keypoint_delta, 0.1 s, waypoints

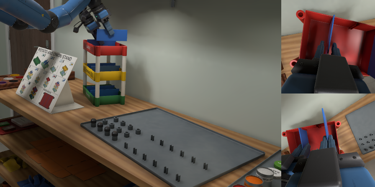R -148 142 1655, 48 85 21, 40 1 -92, 7. L -215 210 1766, 49 85 20, 40 -1 -92, 28. Base. Camera 527, 2 27 96, 100 -6 0

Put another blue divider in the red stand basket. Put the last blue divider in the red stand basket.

R499499499505500493499500506 L498479500501500501501499501 B500500500
